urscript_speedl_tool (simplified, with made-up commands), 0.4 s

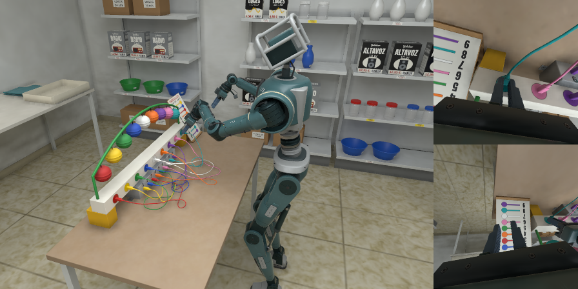R -25 686 1873, -56 82 -4, 7 0 -100, 22. L -198 772 1668, -54 83 17, -29 1 -96, 11. Base. Camera 890, 0 46 89, 100 1 0

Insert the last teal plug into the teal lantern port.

right: speedl(in_tool([0.000, 0.000, 0.000, 0.00, 0.00, 0.00]), a=5)
right: rq_move(204)
left: speedl(in_tool([0.005, 0.000, -0.004, 0.00, 0.00, 0.00]), a=5)
left: rq_move(255)
set_base([0.000, 0.000, 0.000])
